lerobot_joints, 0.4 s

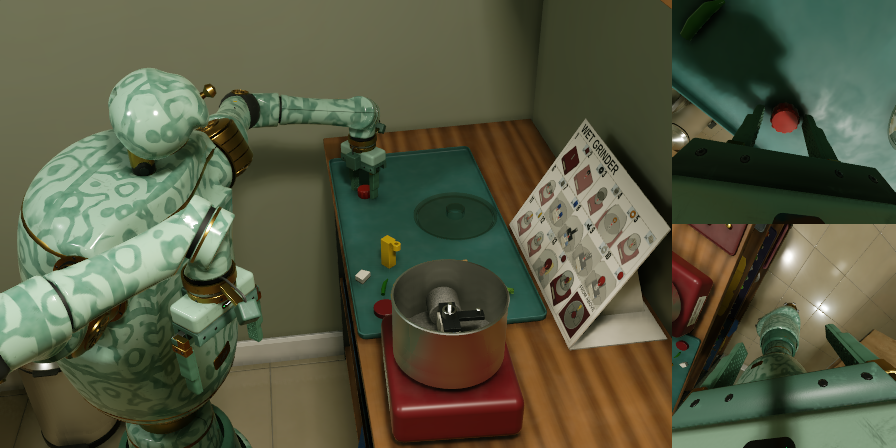R joints 162 55 -122 132 163 -105 116, 312 -229 328, 1 0 -100, -29 -96 0, 110. L joints 124 118 -123 85 108 -96 64, 197 686 22, 0 -1 -100, 90 -43 1, 54. Torso joints 319. Base. Camera 767 -914 1091, -31 76 -57, 94 34 -6
{"right_j1.pos": 162.1, "right_j2.pos": 54.9, "right_j3.pos": -121.8, "right_j4.pos": 131.8, "right_j5.pos": 163.2, "right_j6.pos": -105.1, "right_j7.pos": 115.7, "right_grip.pos": 100, "left_j1.pos": 123.9, "left_j2.pos": 118.1, "left_j3.pos": -123.0, "left_j4.pos": 84.9, "left_j5.pos": 108.4, "left_j6.pos": -95.6, "left_j7.pos": 64.4, "left_grip.pos": 49, "t1.pos": 318.6, "forward.pos": 0.0, "left.pos": 0.0, "turn_left.pos": 0.0}

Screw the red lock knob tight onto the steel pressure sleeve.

{"right_j1.pos": 162.0, "right_j2.pos": 54.9, "right_j3.pos": -121.8, "right_j4.pos": 131.8, "right_j5.pos": 163.2, "right_j6.pos": -105.1, "right_j7.pos": 115.7, "right_grip.pos": 100, "left_j1.pos": 123.9, "left_j2.pos": 118.1, "left_j3.pos": -123.2, "left_j4.pos": 84.9, "left_j5.pos": 108.4, "left_j6.pos": -95.3, "left_j7.pos": 64.3, "left_grip.pos": 23, "t1.pos": 318.6, "forward.pos": 0.0, "left.pos": 0.0, "turn_left.pos": 0.0}
